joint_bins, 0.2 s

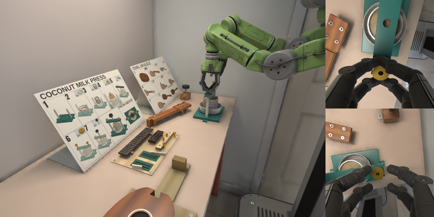R joints -11 -37 86 67 122 134 -124, 462 -161 208, 19 -11 -98, -15 -99 8, 25, tips 18 -21 147, 18 20 147, -18 21 147, -18 -21 147. L joints -27 -5 56 63 119 149 151, 467 1 160, 0 0 -100, -100 -10 0, 0, tips 20 3 144, 18 -2 145, -18 -3 143, -18 5 144. Torso joints 844. Base. Camera 319 880 440, 38 -84 -40, -91 -41 -1

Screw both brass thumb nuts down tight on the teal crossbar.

137 145 132 106 124 153 93 52 128 128 128 128 128 128 128 128 128 128 128 128 128 128 129 128 128 129 128 0 128 128 128 128 128 128 128 128 128 128 128 128 128 128 128 128
